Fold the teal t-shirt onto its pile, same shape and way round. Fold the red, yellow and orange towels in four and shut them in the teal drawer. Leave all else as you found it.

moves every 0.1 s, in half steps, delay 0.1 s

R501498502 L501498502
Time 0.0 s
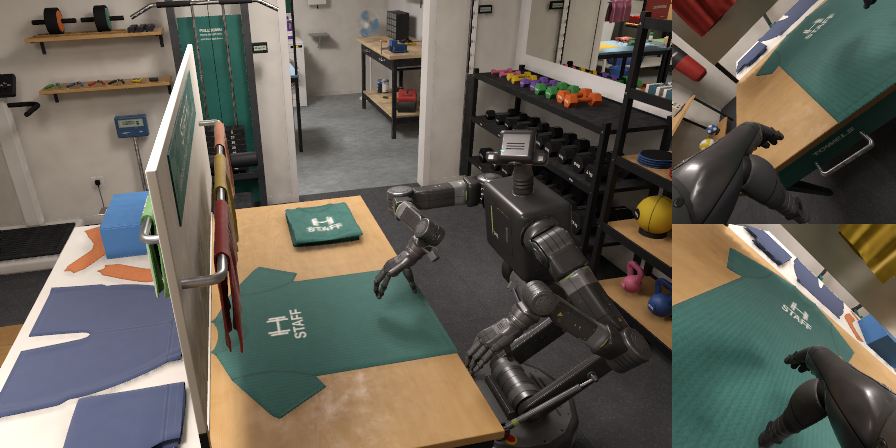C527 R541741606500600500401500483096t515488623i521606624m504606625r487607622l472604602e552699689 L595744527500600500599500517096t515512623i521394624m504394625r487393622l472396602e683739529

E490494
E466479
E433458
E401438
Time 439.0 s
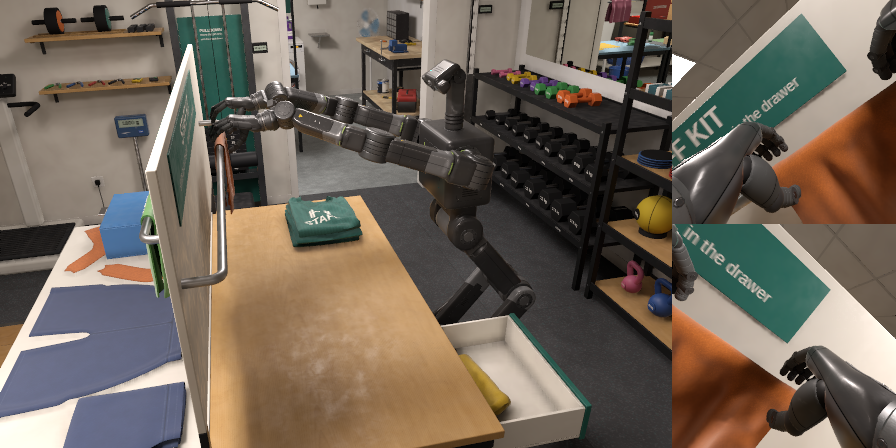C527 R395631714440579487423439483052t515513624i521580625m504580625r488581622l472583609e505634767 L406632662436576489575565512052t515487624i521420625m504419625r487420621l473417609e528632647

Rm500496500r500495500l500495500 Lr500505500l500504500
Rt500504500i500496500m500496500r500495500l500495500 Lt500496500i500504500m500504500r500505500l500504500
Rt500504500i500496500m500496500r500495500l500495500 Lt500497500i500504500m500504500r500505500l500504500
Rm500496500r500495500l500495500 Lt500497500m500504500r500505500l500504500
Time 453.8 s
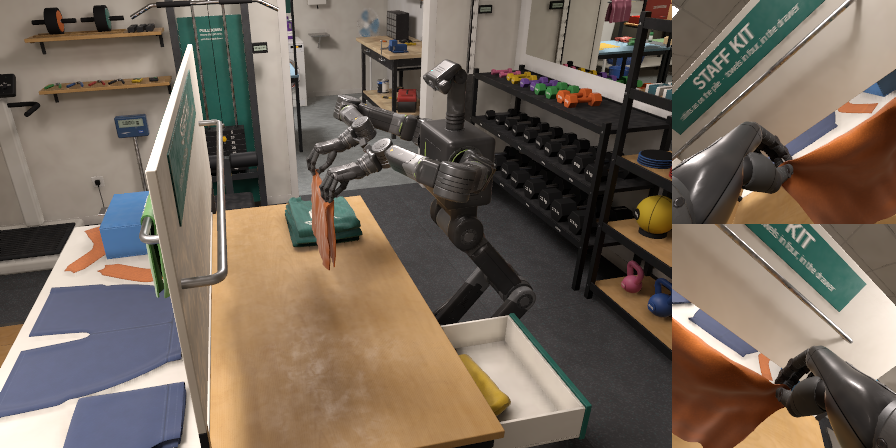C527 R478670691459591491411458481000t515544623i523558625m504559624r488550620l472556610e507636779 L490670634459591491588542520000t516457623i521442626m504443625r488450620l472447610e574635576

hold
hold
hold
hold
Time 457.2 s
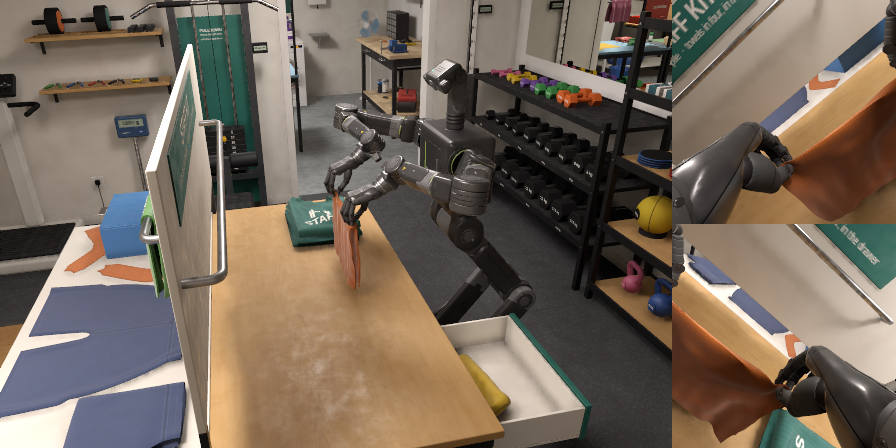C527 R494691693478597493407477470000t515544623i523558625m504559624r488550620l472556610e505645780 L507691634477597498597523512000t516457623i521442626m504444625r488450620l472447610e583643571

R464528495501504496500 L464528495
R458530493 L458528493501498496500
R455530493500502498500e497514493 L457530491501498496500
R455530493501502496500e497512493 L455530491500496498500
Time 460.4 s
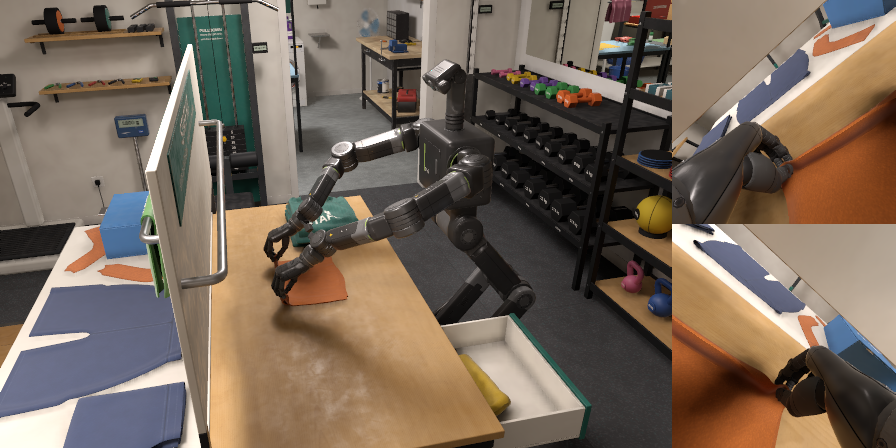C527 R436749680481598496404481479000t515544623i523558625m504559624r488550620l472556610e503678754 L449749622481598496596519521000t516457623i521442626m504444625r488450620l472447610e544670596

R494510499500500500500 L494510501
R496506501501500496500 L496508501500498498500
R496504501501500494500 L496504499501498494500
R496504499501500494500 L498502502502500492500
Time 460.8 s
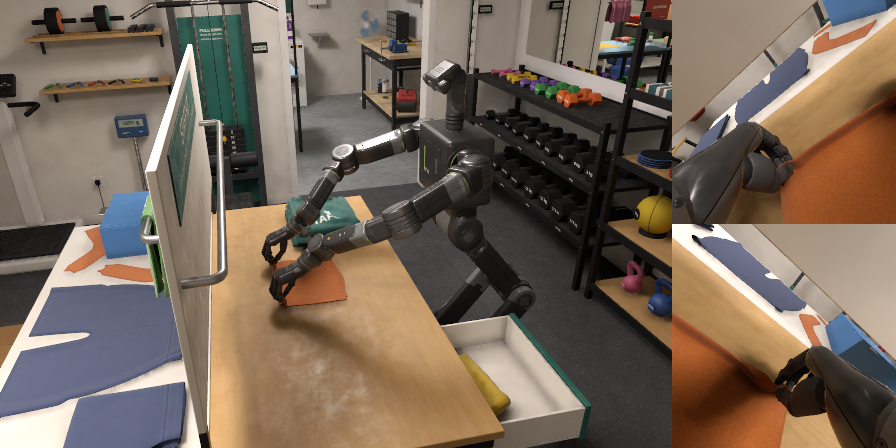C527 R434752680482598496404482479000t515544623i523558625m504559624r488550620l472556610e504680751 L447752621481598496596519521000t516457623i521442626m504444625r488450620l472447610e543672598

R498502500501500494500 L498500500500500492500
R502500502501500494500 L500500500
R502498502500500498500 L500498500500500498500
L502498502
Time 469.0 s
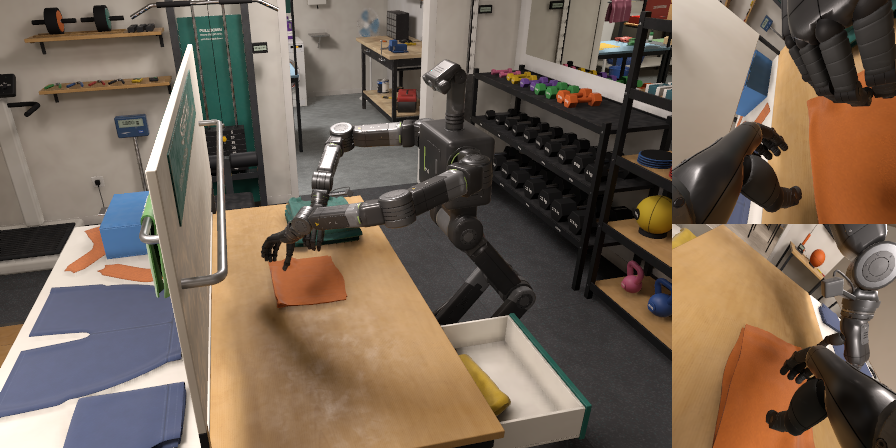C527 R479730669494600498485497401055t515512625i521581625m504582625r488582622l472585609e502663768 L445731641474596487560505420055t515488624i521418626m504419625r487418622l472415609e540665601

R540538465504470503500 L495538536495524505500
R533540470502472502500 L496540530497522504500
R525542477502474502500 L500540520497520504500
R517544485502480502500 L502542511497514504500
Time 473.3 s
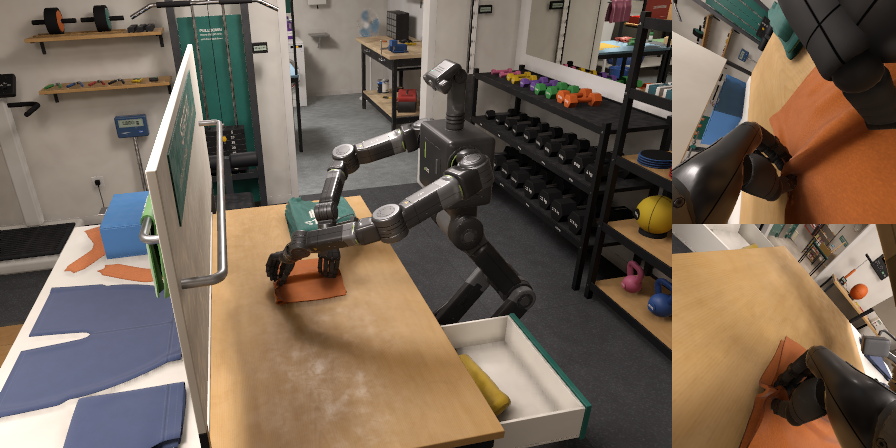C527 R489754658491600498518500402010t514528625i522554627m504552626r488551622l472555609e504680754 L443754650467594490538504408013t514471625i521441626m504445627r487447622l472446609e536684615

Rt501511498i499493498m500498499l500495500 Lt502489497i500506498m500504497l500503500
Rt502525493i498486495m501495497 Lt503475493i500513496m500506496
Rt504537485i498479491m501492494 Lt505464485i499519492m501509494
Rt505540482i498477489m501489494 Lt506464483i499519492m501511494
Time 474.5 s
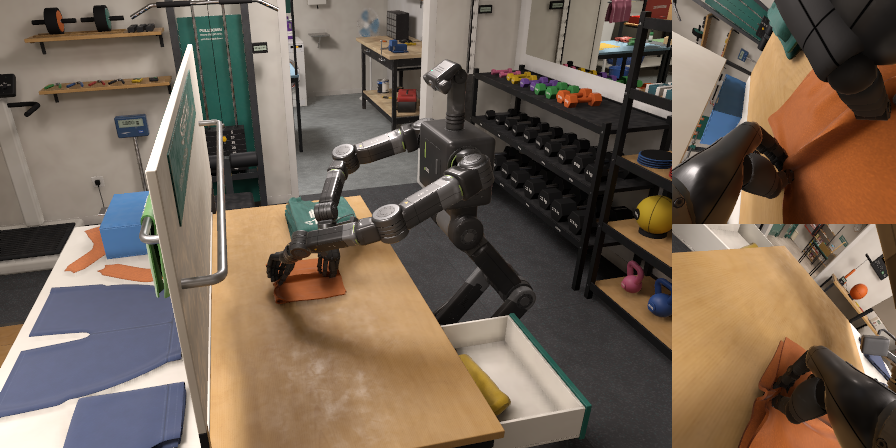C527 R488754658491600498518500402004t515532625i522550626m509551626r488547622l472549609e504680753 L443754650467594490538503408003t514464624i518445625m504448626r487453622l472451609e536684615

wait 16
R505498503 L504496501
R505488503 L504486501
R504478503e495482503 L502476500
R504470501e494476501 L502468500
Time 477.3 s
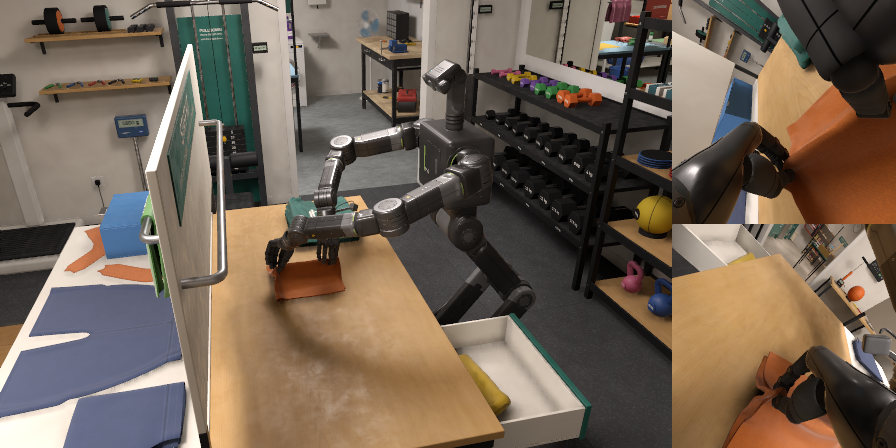C527 R488740658491600499518500402004t515532625i522550626m508551626r488548622l472549609e502672756 L443740650467594490538503408003t515464624i520445625m504447626r487453622l472451609e537675609

hold
R502498500
hold
R504492501 L502492500
R504480501 L502482500
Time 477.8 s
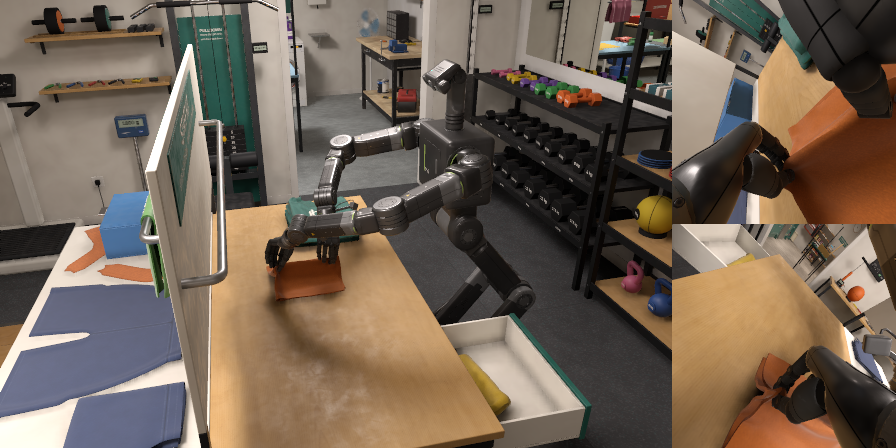C527 R489740659491600499518500402004t515532625i522550626m508551626r488548622l472549609e502671756 L443740650468594490538503408003t515464624i520445625m504447626r487453622l472451609e536674609

R502470502 L502474500
R504464503 L502470502
R504462503 L504468501
R505460503 L504464501
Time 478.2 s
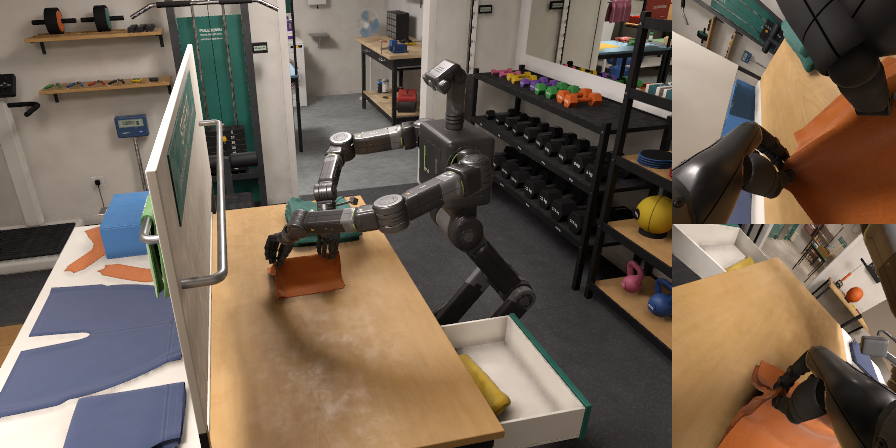C527 R489734659491600499518500402004t515532625i522550626m508551626r488548622l472549609e502669757 L443735650468594490538503408003t515464624i520445625m504447626r487453622l472451609e536672607

R505458503e497476504 L504462501
R507458506e497472504 L504462503
R507458506e498474508 L505460503
R509460508e498480508 L508460502
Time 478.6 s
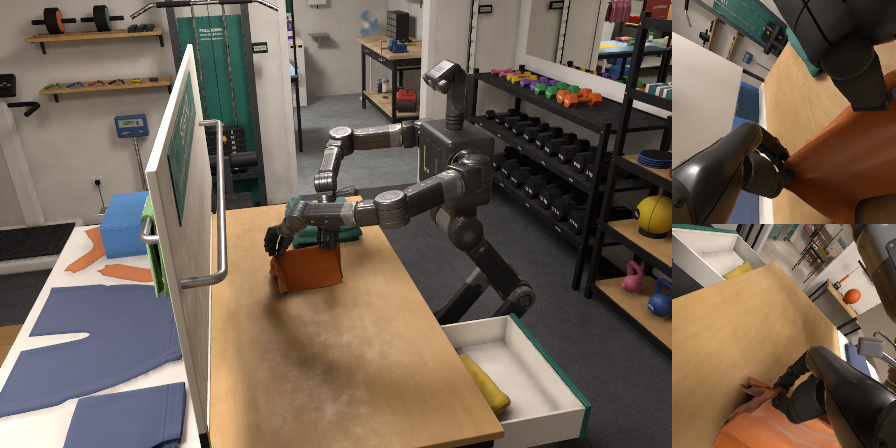C527 R489726659491600499518500402004t515532625i522550626m508551626r487548622l472549609e501663758 L444727650468594490538503408003t515464624i520445625m504447626r487453622l472451609e537668605

R511460508500498498500e500482510 L508460502
R510460512500494498500e500482510 L508462502
R512460521500490500500 L511460504500496500500
R516464532500488500500 L516460510500492500500
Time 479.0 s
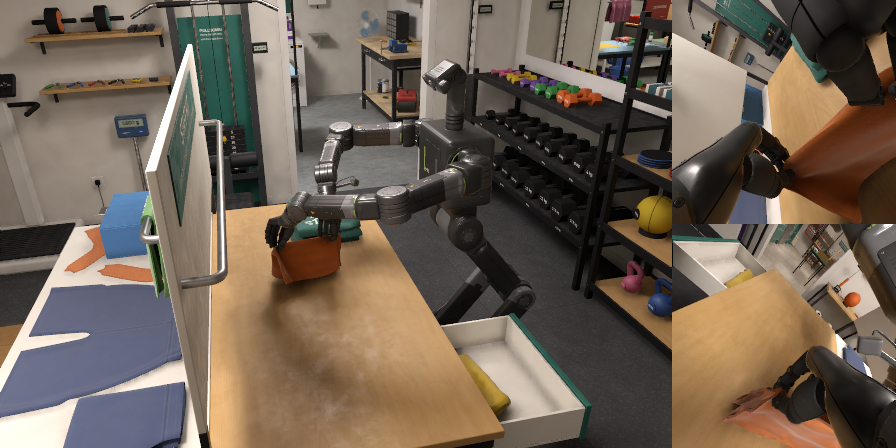C527 R491717661491600498521500402004t515532625i522550626m508551626r487548622l472549609e501659760 L445720651468594490539503408003t515464624i520445625m504448626r487453622l472451609e538663603

R516464542500488500500 L521456517500490502500e507458487
R518468549500486500500 L526458524500488502500
R522476552500486500500 L530466525500488500500
R520484549500486500500 L529478527500490500500
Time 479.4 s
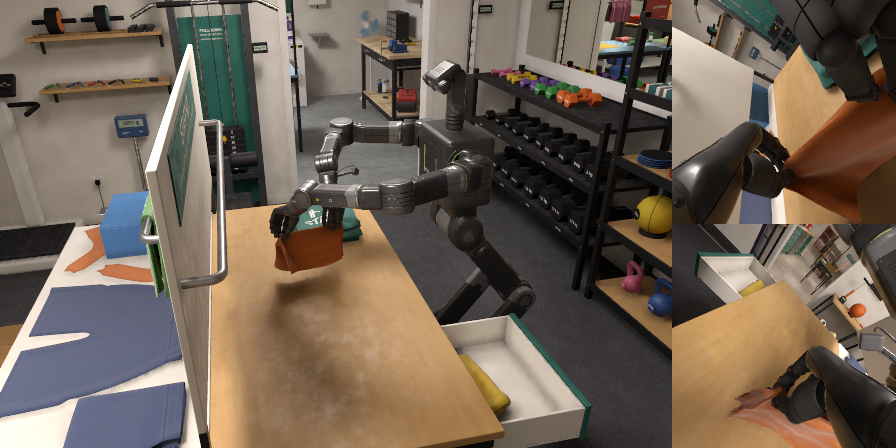C527 R494711670491600497530500405004t515532625i522550626m508551626r487548622l472549609e502656768 L450711654468594487545504411003t514464624i520445625m504447626r488453622l472451609e540655600

R519490545500488498500 L527486526500492500500
R520496543500492498500 L527494526500492500500m501513493
R522498541500494500500 L527498526500492500500
R522498539500494500500 L527498526500494500500e498476508
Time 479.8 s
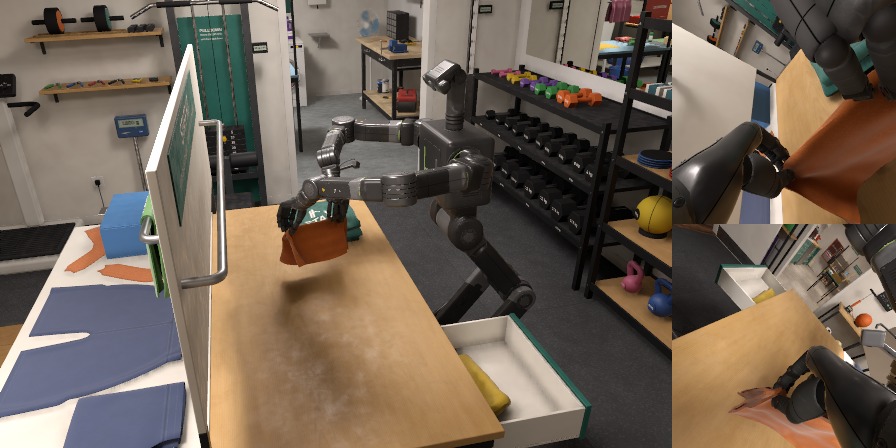C527 R497709679491600496537500407004t516532625i522550626m508551626r487548622l472549609e503657777 L455709660469594486551504414003t514464624i520445625m504448626r487453622l472451609e541649599

R521498537500494498500e510496531 L525498526500496500500
R521498535500494498500 L523498525498496500500
R520498533502494500500 L523498525498496500500
R520500531502494500500 L521498525500496500500
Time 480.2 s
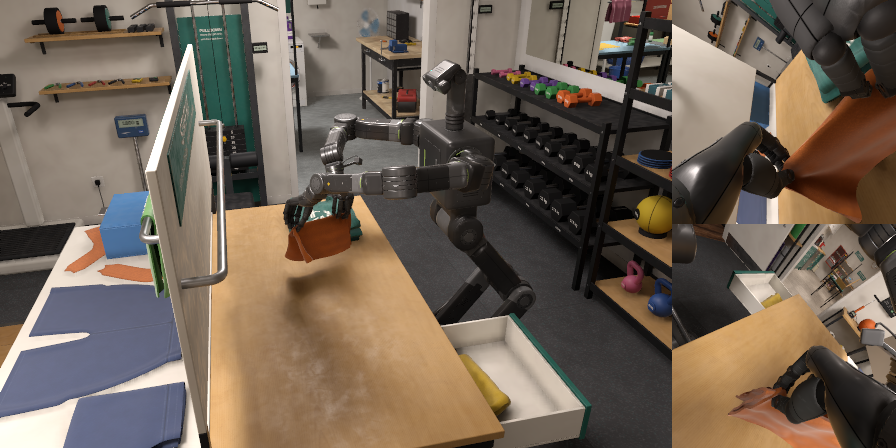C527 R501709687492600496541500409004t516532625i522550626m508551626r487548622l472549609e506657785 L460709665469594484553503416003t514464624i520445625m504448626r488453622l472451609e541644600

R517498526 L520500523500496500500
R517498524500496500500 L518498520500496500500
R513498517 L514498513
R509498508 L507498506
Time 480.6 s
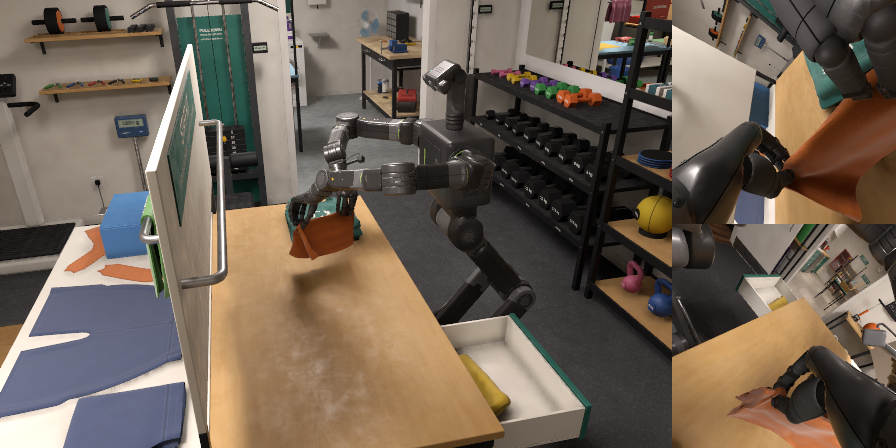C527 R505710692491600496544500410004t516532625i522550626m508551626r487548622l472549609e508657790 L464709670470594484556503417003t514464624i520446625m504448626r487453622l472451609e541642601

R504498501500500498500
hold
R502498500
hold
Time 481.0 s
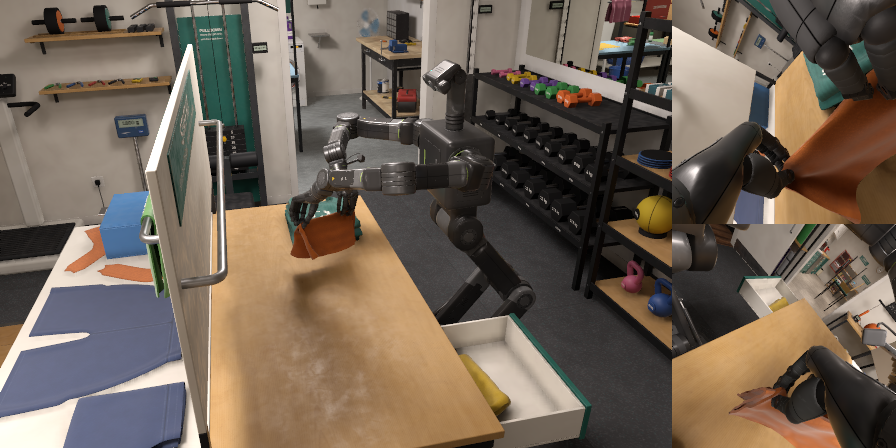C527 R505710693492600496544500410004t516532625i522550626m508551626r487548622l472549609e508657791 L464709670470594484556503417003t514464624i520446625m504448626r487453622l472451609e541642601

hold
hold
hold
hold
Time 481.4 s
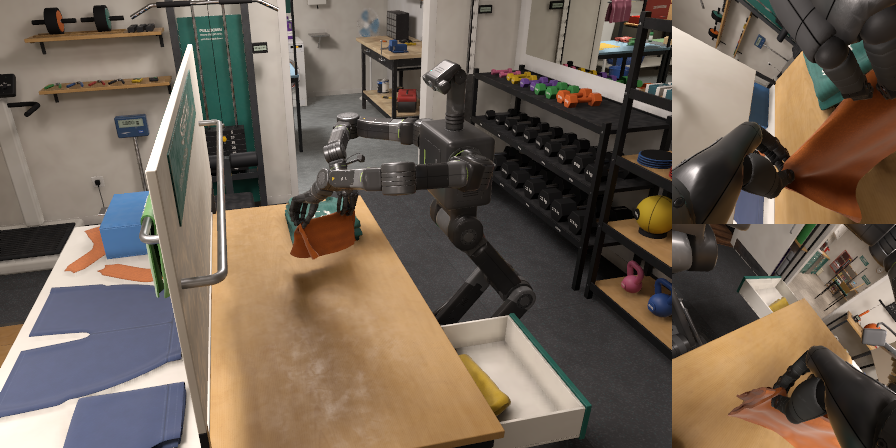C527 R505709693492600496544500410004t516532625i522550626m508551626r487548622l472549609e508657791 L464709670470594484556503417003t514464624i520446625m504448626r487453622l472451609e541642601

B500500502
B501501508
B501503517
B502504525
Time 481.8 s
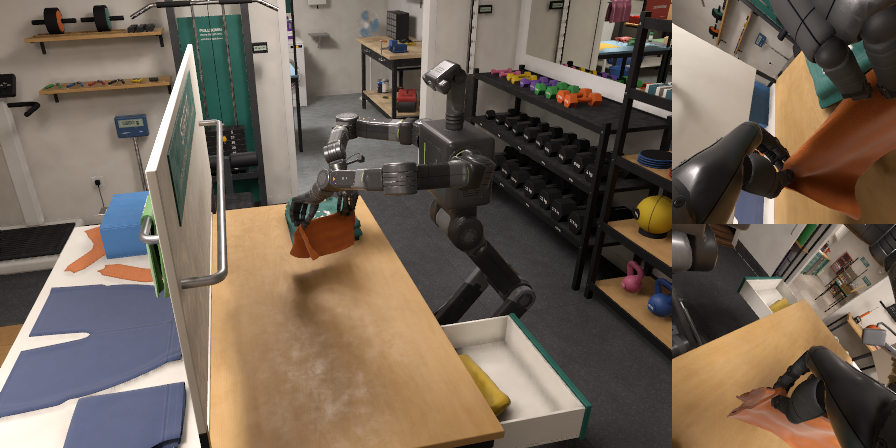C527 R505709691492600496545500411004t516532625i522550626m508551626r487548622l472549609e507657790 L465709668470594483557503418003t514464624i520446625m504448626r487453622l472451609e542642601

B503505533
Lt506464483 B503507540
B504508547
Li499520491 B504509553
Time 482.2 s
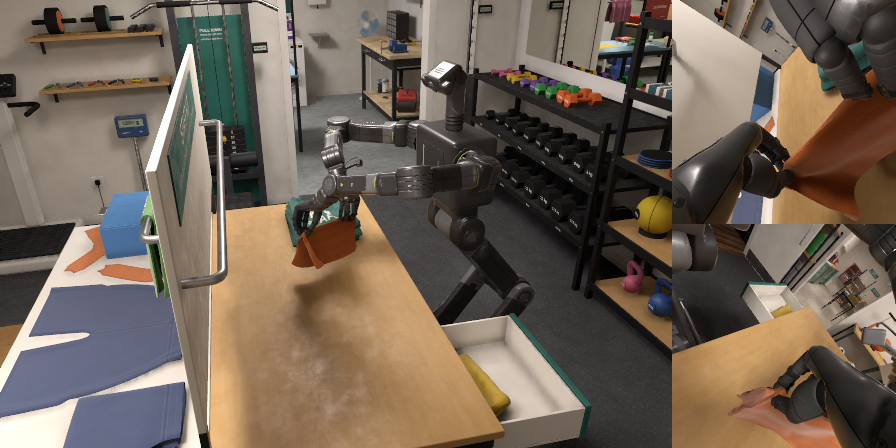C527 R506710678493600495555500416004t516532625i522550626m508551626r487548622l472549609e499657778 L469709651472594480566503425003t513464624i520446625m504447626r487453622l472451609e551642593

B504510559
B505510564
Lm501514493 B505511569
B505512574
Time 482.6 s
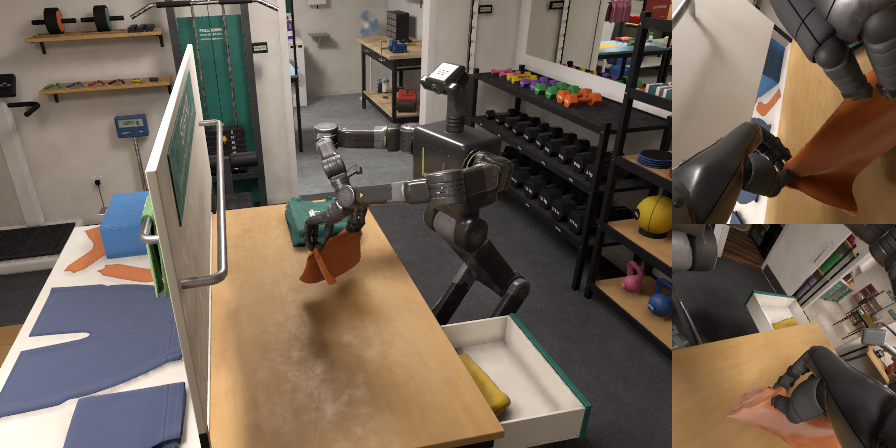C527 R512709657494600494569500428004t517532625i522550626m508551626r487548622l472549609e486657755 L480709623477594475579503438003t514464624i522446625m504448626r487453622l472451609e571642582

B506513577
Lt506463482i497520491 B506513580
B506513580
B506514582
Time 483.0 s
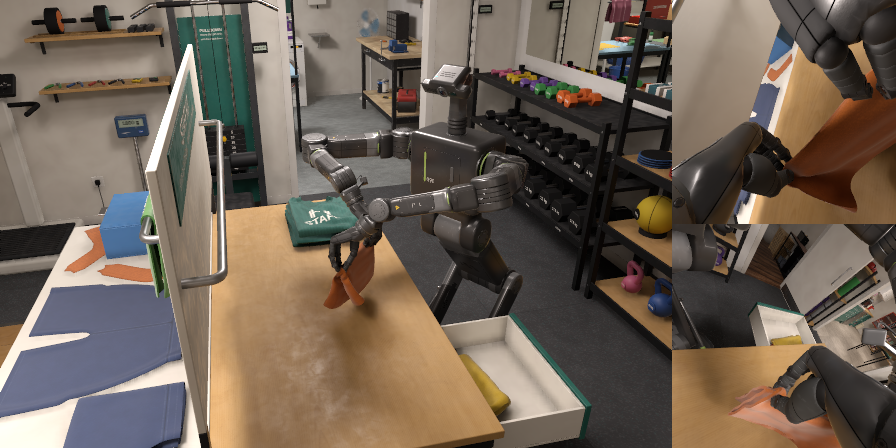C527 R524710631496600493585500447004t517532625i522550626m508551626r488548622l472549609e476657721 L501709591483594470591503459002t513464624i521447625m502449626r487453622l472451609e599642573

B506514581
Li499520491 B506513580
B506513579
B505513578
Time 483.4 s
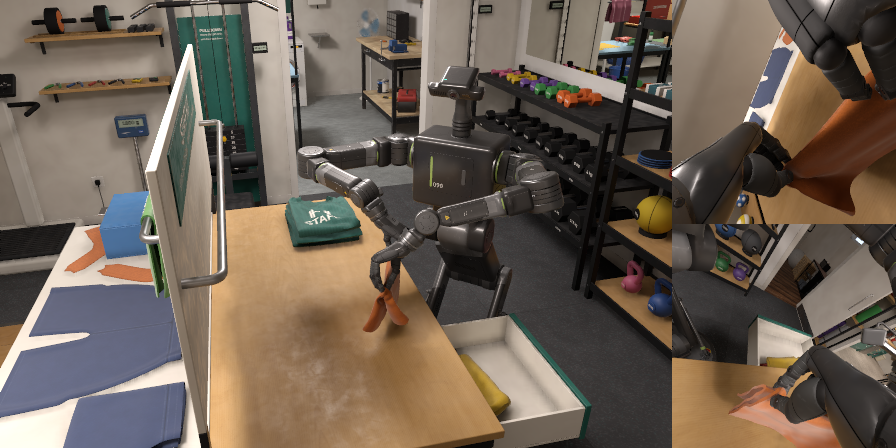C527 R543709608497600492595500469004t518532625i522550626m508550625r488548622l472549609e475657684 L531709564491594467598503483002t511465625i520448625m502449626r487453622l472451609e630642570

Lm503513494 B505512573
B505511570
B505511565
Lm503513493 B505510560
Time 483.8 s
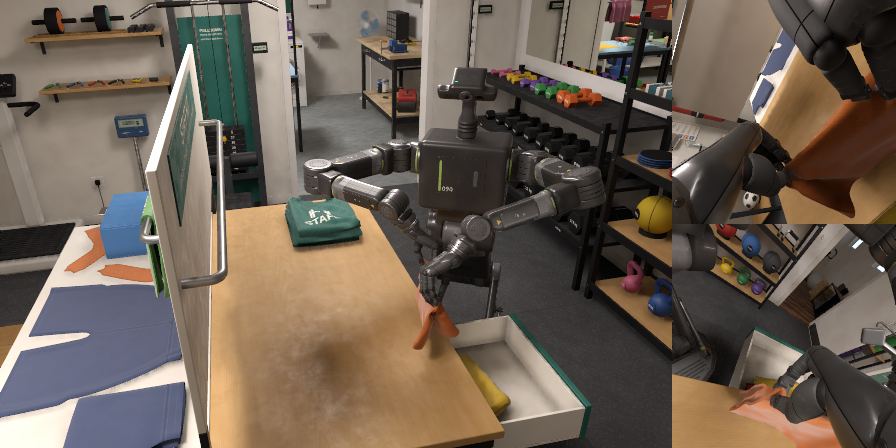C527 R565709593499600491600500491004t518531625i521550626m508550625r488548622l472549609e481657650 L563709547498594466600503505001t511465625i520449625m502449627r488453622l472451609e659642575

Rm497489495 Lt509462481 B504509555
B504508548
B503507541
B503505534
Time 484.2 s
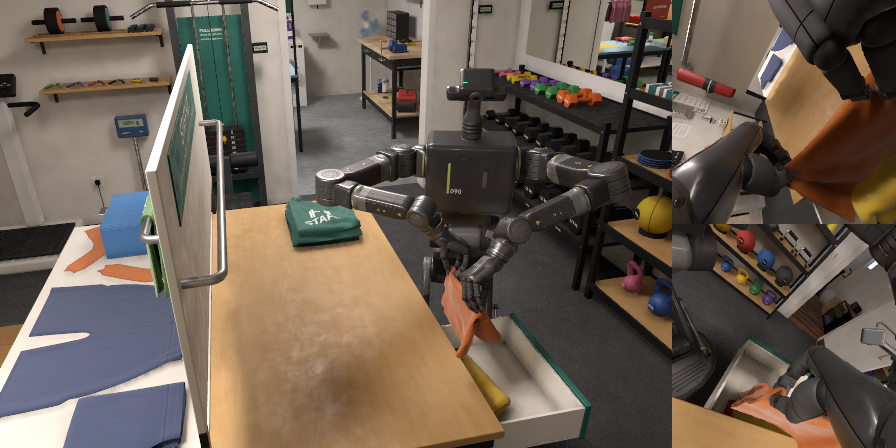C527 R583709585501600491600500507004t518532625i521550626m507550626r488548622l472549609e491657627 L588709539504594466598503521001t511465625i520449625m504449627r488453622l472451609e679642583

B502504526
B502503519
B501502511
hold
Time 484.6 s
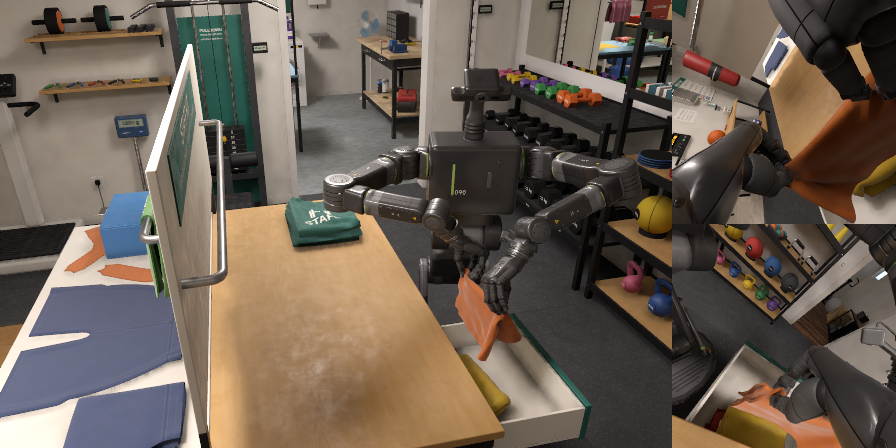C527 R591709582501600491599500515004t519532625i521550626m507550626r488548622l472549609e498657615 L600709537506594467596503528001t511465625i520449625m504449627r488453622l472451609e688642588

hold
hold
hold
hold
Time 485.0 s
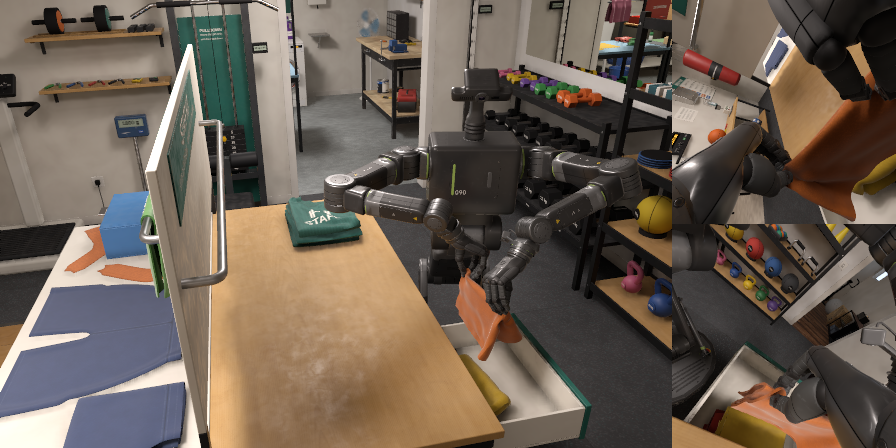C527 R591709582501600491599500515004t519532625i521550626m507550626r488548622l472549609e498657615 L600709537507594467596503528001t511465625i520449625m504449627r487453622l472451609e689642589

hold
R502498502 L500498502
hold
hold
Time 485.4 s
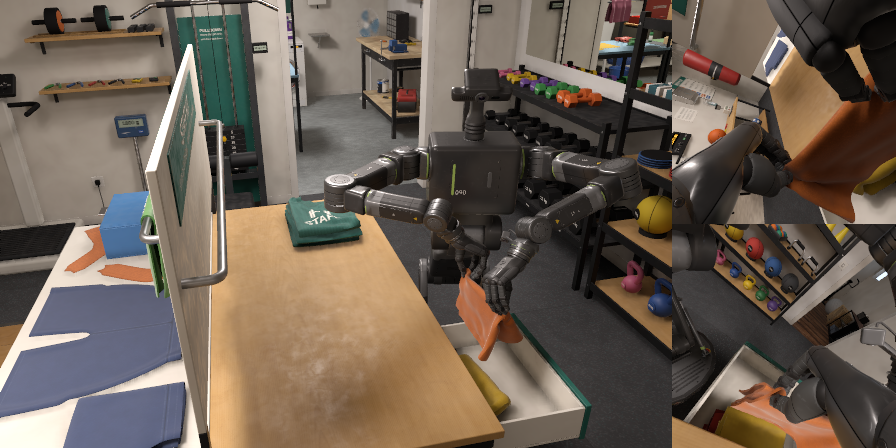C527 R591709582501600491599500515004t519532625i521550626m507550626r488547622l472549609e498657615 L600709537507594467596503528001t511465625i520449625m504449627r488453622l472451609e689642589

hold
E500502
E500518
E500542
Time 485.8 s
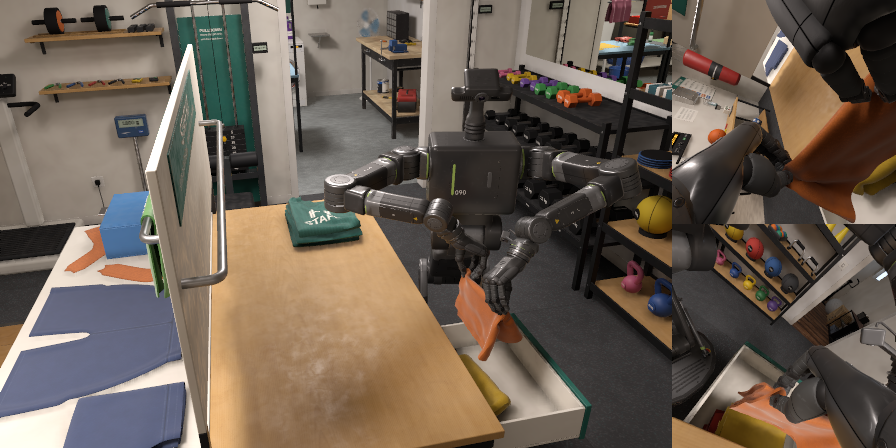C527 R591709582501600491599500515004t519532625i521550626m507550626r488547622l472549609e499657614 L600709537507594467596503528001t511465625i520449625m504449627r487453622l472451609e689642589

E500562
E500564
E500544
hold
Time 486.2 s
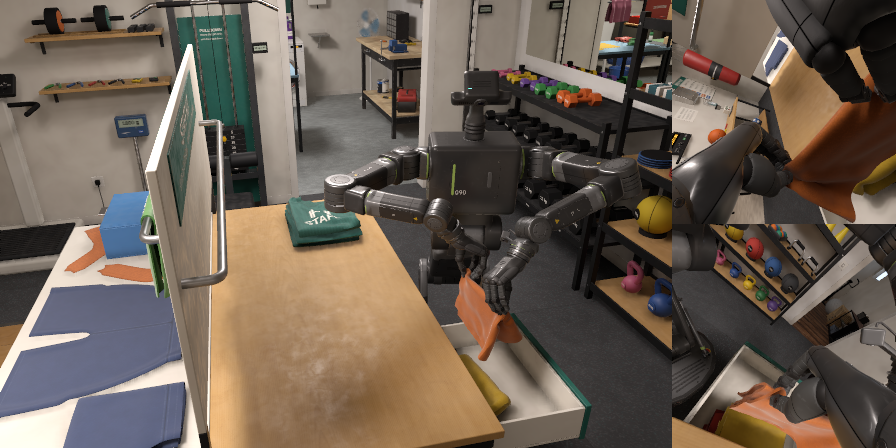C527 R591709582501600491599500515004t519532625i521550626m507550626r488547622l472549609e499657614 L600709537507594467596503528001t511465625i520449625m504449627r487453622l472451609e689642589

hold
hold
hold
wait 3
R509500505 L510500503500500498500
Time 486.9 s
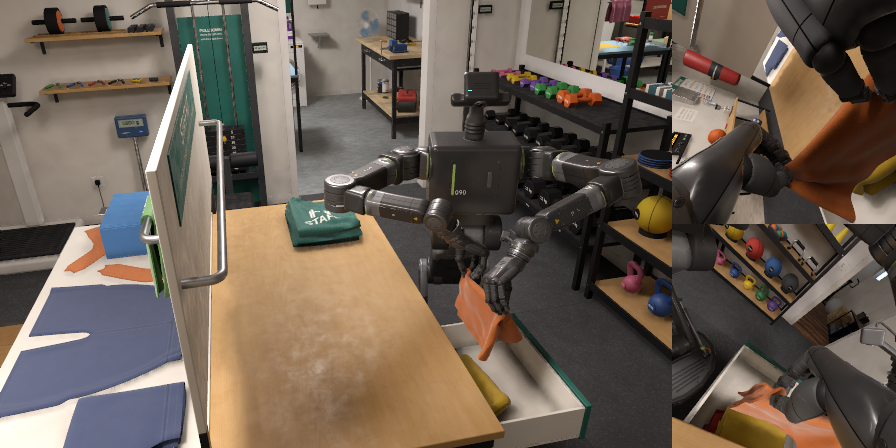C527 R591709582501600491599500515004t519532625i521550626m507550626r488547622l472549609e499657614 L600709537507594467596503528001t511465625i520449625m504449627r487453622l472451609e689642589

R517504506 L519504504
R525506510 L527506505502500496500
R527506509500500498500 L529508507501502494500
R529508509 L529508507501502494500
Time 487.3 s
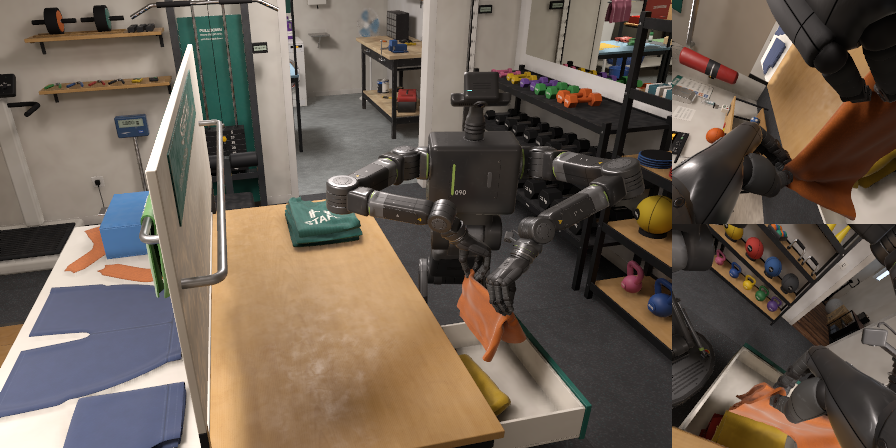C527 R595711583502600491599500515004t519532625i521550626m507550626r488547622l472549609e500658613 L604711538509594467596501528001t511465625i520449625m504449627r487453622l472451609e691642589

R531510511 L531510507501500494500
R533512511500498498500 L533512507501500494500
R533514511 L535514507501502492500
R535518511502500498500 L537516508501502492500
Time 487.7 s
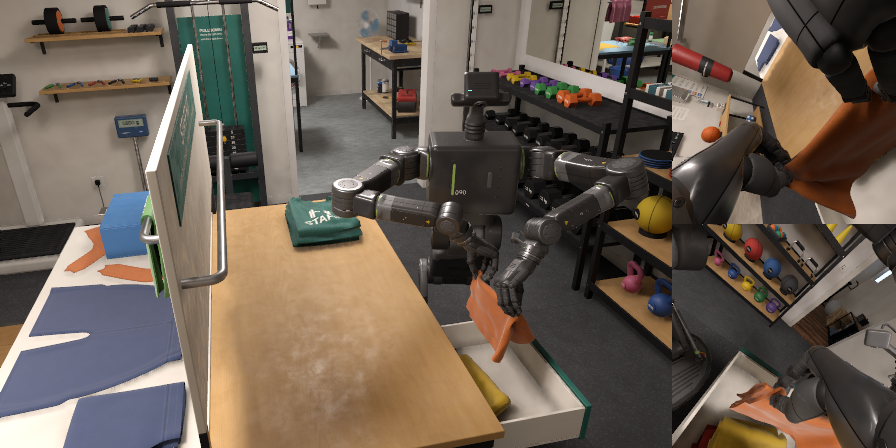C527 R601713584503600491599498516003t519532625i521550626m507550626r488547622l472549609e504659610 L610713539512594468596497527001t511465625i520449625m504449627r487453622l472451609e695642591

R535518513 L537518508501502492500
R535520513e526504483 L537520508501502492500e513498509
R535522513500498498500e526506483 L537522508501500490500
R535524513 L537522508501500490500
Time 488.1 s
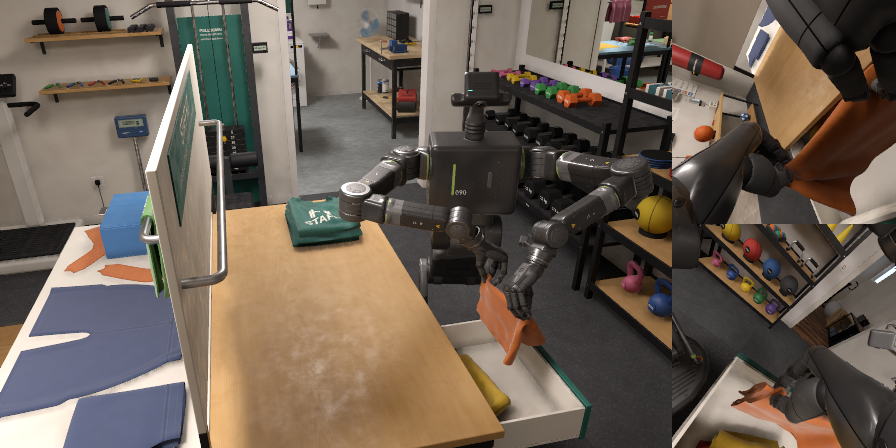C527 R609717586504600492599498516003t519532625i521550626m507550626r488547622l472549609e509661607 L618717541517593469596491526001t511465625i520449625m504449627r487453622l472451609e698643592

R535526513502500498500 L535526509503500490500
R535526513 L535528509501502492500
R535530513500500498500 L535530509501502492500
R533532513500500496500 L535532509501500492500
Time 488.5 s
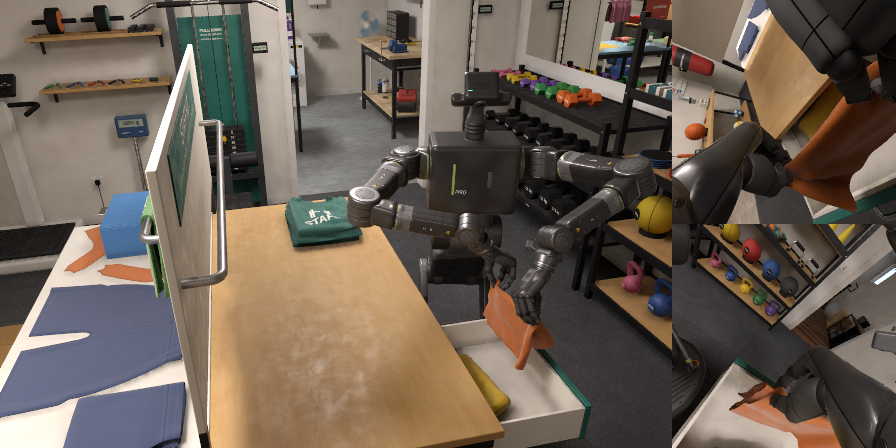C527 R616723587505600492599496516003t519532625i521550626m507550626r488547622l472549609e515664603 L625723543523593470595485526001t511465625i520449625m504449627r488453622l472451609e701644593

R531534511 L533534509501500490500
R529534511 L531534507501500490500
R527534511502500498500 L527534505501500492500
R523534510e522520494 L525534506501500492500
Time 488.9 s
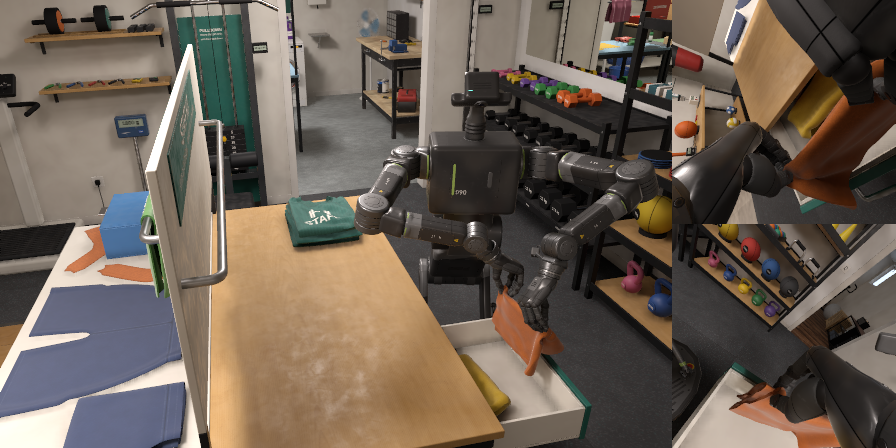C527 R623730589507600493599495516003t519532625i521550626m507550626r488547622l472549609e521668601 L632730544528592472594479526001t511465625i520449625m504449627r487453622l472451609e704646594

R521534510500500496500e518520496 L523532506501500494500
R519532508500500496500e518518496 L519532504502500496500
R515532509e516524498 L517532504500500496500
R513530507502500498500e512524501 L515530505500500496500
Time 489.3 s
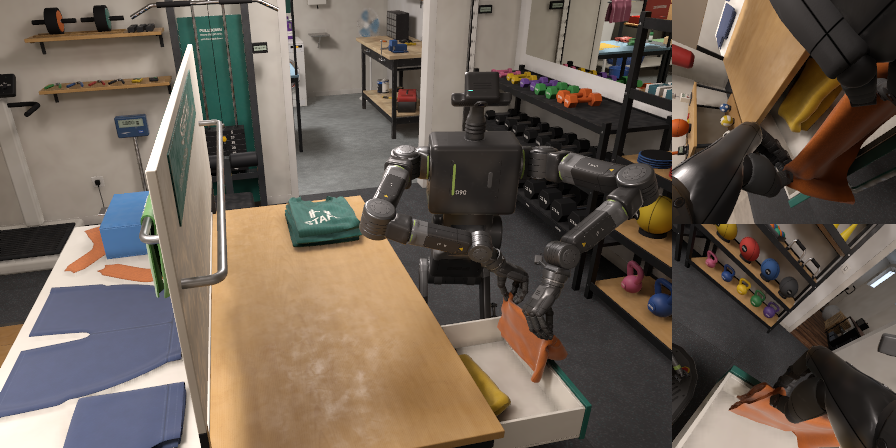C527 R627738590509599493598493516003t519532625i521550626m507550626r488547622l472549609e525672600 L636738545531591473593475525001t511465625i520449625m504449627r487453622l472451609e705649594

R513530507 L514528503500500496500
R511528507500500496500 L512528503
R507526507 L508526503
R505524508 L506522503500500498500e491508495
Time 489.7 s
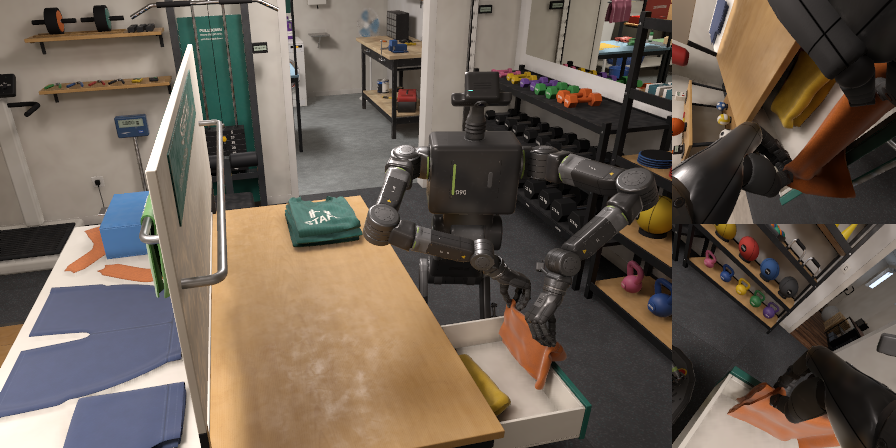C527 R630744591510599493598491516003t519532625i521550626m507550626r488547622l472549609e528677600 L639744546533590473593474526001t511465625i520449625m504449627r487453622l472451609e705652594

R505520506500500498500 L506520501500502496500
R502512504
L500502500
hold
